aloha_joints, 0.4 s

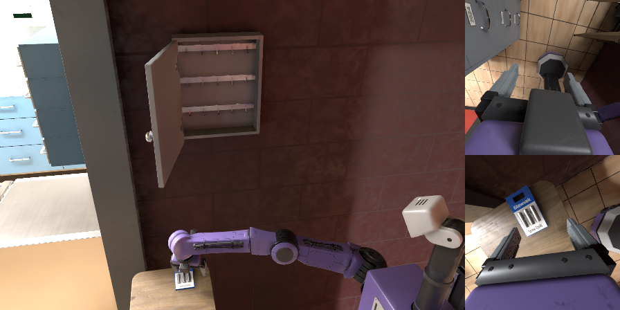R joints 110 13 2 25 6 -106 -49, 649 -455 856, -11 -35 -93, -95 30 0, 94. L joints 151 0 0 33 107 163 106, 518 246 1195, 0 0 -100, 0 -100 0, 94. Torso joints 567. Camera 670 552 1890, -15 -86 -48, -98 18 0
[2.635, 0.000, -0.003, 0.576, 1.859, 2.849, 1.856, 1.00, 1.926, 0.235, 0.030, 0.440, 0.106, -1.851, -0.853, 1.00, 0.567]

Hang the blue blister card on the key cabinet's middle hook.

[2.635, 0.000, -0.003, 0.576, 1.860, 2.848, 1.856, 1.00, 1.877, 0.248, -0.018, 0.504, -0.094, -1.530, -1.227, 1.00, 0.567]
